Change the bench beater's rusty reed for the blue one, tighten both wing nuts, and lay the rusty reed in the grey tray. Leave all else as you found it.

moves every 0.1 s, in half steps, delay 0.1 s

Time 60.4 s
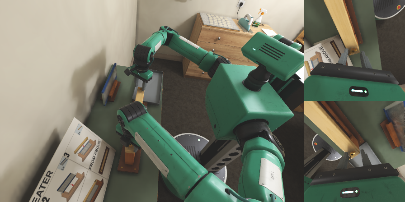C547 R501650409500600500417500556039e536609494 L495651321500600500583500444039e555583250

R506498491 L497498514
hold
R502498498
R502498498500500500461 L502498498500500502461
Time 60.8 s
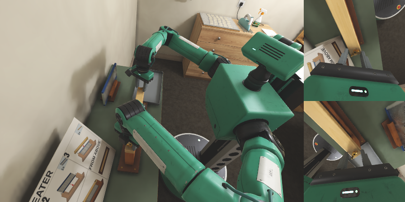C547 R502650408500600500418500557039e535609494 L494651322501600500582499443039e554582252

hold
hold
hold
hold
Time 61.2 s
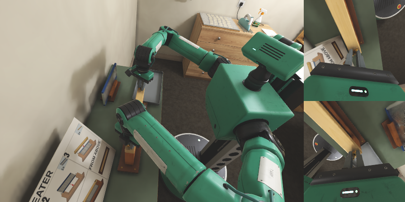C547 R502650407500600500418500557012e535609494 L494651322500600500582500443012e554582252

hold
R504498501500456500500 L500498502502456500500
R504498501500412500500 L502498502500410500500e502484511
R502498500500394500500 L500498502500392500500
R502498500500392500500 L500498502500392502500
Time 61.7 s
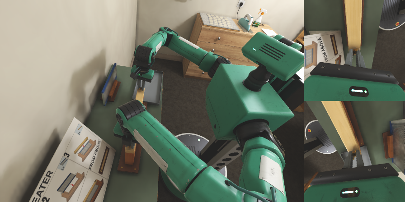C547 R502650407500600501402500518012e535611493 L494651322501600500598499481012e555580253

R502498500498392500500e498508498 L499498504500392502500e503476515
R502498500498392500500 L497498503500392502500
R500498500500394502500 L497498503500392502500
R500498502500402502500 L497496503500400502500e504476517
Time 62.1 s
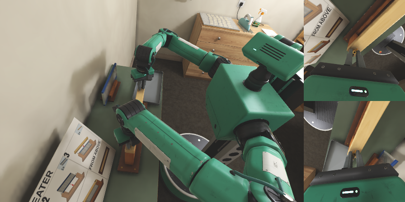C547 R503650407500600500419500441012e535613493 L495651322501600500582499558012e556574256

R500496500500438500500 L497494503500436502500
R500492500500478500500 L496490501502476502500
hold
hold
